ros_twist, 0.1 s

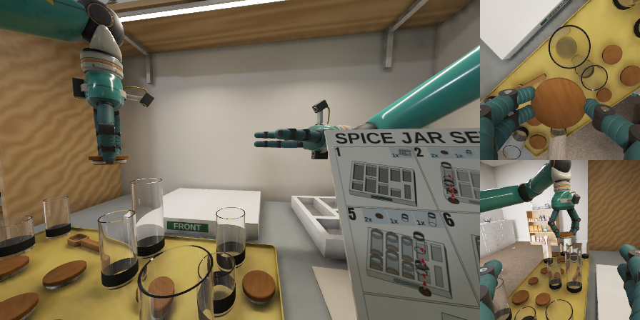R 516 -123 259, 1 100 1, 100 -1 -1, 126, tips 0 -75 146, 12 74 147, -12 74 147. L 536 196 225, 2 0 -100, -87 -50 -2, 51, tips 0 34 145, 12 -34 146, -12 -34 146. Base. Camera 188 -13 238, 99 -14 -8, -14 -99 0

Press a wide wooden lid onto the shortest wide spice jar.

right_twist: {linear: {x: 0.000, y: 0.000, z: 0.000}, angular: {x: 0.00, y: 0.00, z: 0.00}}
right_gripper: {position: 0.126}
right_thumb: {thumb_x: 0.000, thumb_y: 0.000, thumb_z: 0.000}
right_index: {index_x: 0.000, index_y: 0.000, index_z: 0.000}
right_middle: {middle_x: 0.000, middle_y: 0.000, middle_z: 0.000}
left_twist: {linear: {x: 0.045, y: 0.248, z: -0.069}, angular: {x: 0.00, y: 0.00, z: 0.00}}
left_gripper: {position: 0.036}
left_thumb: {thumb_x: 0.000, thumb_y: 0.000, thumb_z: 0.000}
left_index: {index_x: 0.000, index_y: 0.000, index_z: 0.000}
left_middle: {middle_x: 0.000, middle_y: 0.000, middle_z: 0.000}
cmd_vel: {linear: {x: 0.000, y: 0.000}, angular: {z: 0.00}}
